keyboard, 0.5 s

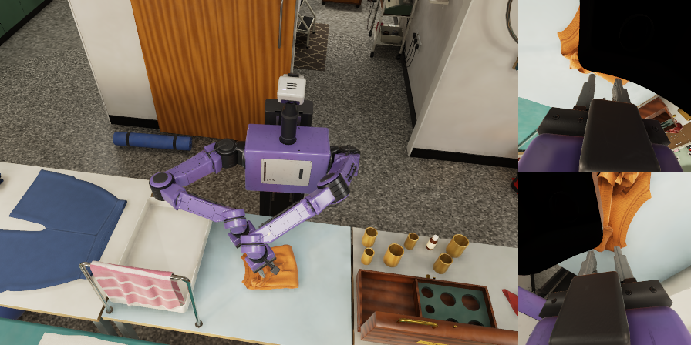R -20 1318 831, 25 96 8, -83 26 -50, 34. L 44 1314 726, 25 97 7, 83 -25 50, 34. Base. Camera 2215, 1 73 68, 100 -1 0

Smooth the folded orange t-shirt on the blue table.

R> a3 r9 s9 k4 q20 j3 L> d18 r9 w10 k4 q20 j3
